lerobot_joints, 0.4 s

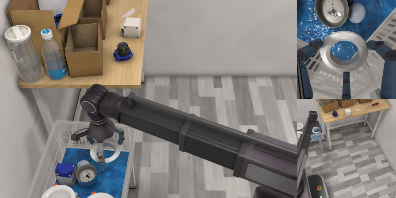R joints -65 137 172 0 -90 65, 364 682 473, 0 1 -100, 100 0 0, 101, tips 0 -64 147, 48 28 147, -49 28 147. Torso joints 239. Camera -395 455 1507, 69 6 -72, 5 -100 -4
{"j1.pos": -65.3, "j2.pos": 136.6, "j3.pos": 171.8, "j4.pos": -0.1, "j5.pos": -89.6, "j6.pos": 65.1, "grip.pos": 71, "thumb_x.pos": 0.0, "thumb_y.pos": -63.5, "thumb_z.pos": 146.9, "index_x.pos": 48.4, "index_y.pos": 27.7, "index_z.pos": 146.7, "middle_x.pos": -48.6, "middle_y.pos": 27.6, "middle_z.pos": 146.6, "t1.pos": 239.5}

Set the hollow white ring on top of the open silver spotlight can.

{"j1.pos": -66.0, "j2.pos": 138.8, "j3.pos": 174.0, "j4.pos": -0.3, "j5.pos": -89.8, "j6.pos": 69.0, "grip.pos": 61, "thumb_x.pos": 0.0, "thumb_y.pos": -58.6, "thumb_z.pos": 147.3, "index_x.pos": 40.5, "index_y.pos": 24.0, "index_z.pos": 146.7, "middle_x.pos": -40.6, "middle_y.pos": 24.0, "middle_z.pos": 146.7, "t1.pos": 240.3}
